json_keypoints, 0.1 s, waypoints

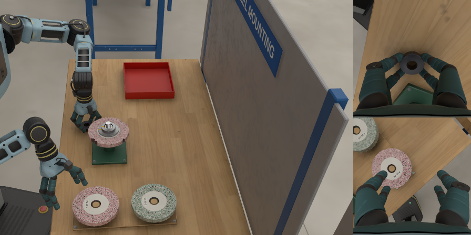R 510 -327 157, 39 -17 -90, -41 -91 0, 98, tips 19 -57 131, 19 57 131, -19 58 131, -19 -57 131. L 402 127 15, 0 0 -100, 67 74 0, 33, tips 18 25 131, 19 -24 131, -19 -22 131, -19 22 130. Base. Camera 917 -1114 1199, -9 76 -65, 98 19 8
{"right": {"points": [463.5, -306.8, 265.4, 534.4, -273.4, 157.0, 486.5, -381.5, 156.9], "thumb": [18.6, -56.9, 131.0], "index": [18.6, 57.5, 130.8], "middle": [-18.6, 57.5, 130.8], "ring": [-18.6, -57.4, 130.8]}, "left": {"points": [401.2, 127.3, 135.2, 419.5, 146.9, 15.3, 383.7, 107.7, 15.2], "thumb": [18.5, 24.8, 130.9], "index": [18.6, -24.4, 131.1], "middle": [-18.6, -22.2, 130.6], "ring": [-18.6, 21.7, 130.3]}, "base": [0.0, 0.0, 0.000]}

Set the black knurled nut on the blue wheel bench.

{"right": {"points": [463.5, -308.1, 264.6, 534.2, -274.2, 156.3, 486.5, -382.2, 155.7], "thumb": [18.6, -57.0, 131.3], "index": [18.6, 57.3, 131.4], "middle": [-18.6, 57.3, 131.4], "ring": [-18.6, -57.3, 131.4]}, "left": {"points": [401.0, 127.3, 135.4, 414.2, 141.2, 15.4, 388.9, 113.4, 15.3], "thumb": [18.4, 19.3, 129.4], "index": [19.1, -16.0, 128.6], "middle": [-18.1, -15.7, 128.6], "ring": [-18.1, 15.7, 128.3]}, "base": [0.2, 0.0, -0.001]}
